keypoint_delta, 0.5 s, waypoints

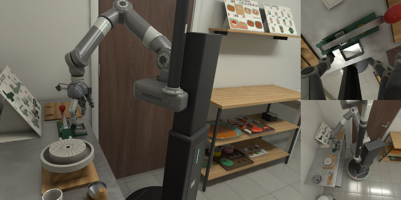R -320 440 961, 0 100 -1, 4 1 100, 101, tips 0 -64 176, 30 125 157, 0 61 178, -30 125 157. Base. Camera 529, 3 32 95, 100 -8 0

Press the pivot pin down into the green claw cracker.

R498502500500503508501499499t500502500i500500501m500500500r500500500 B500500500
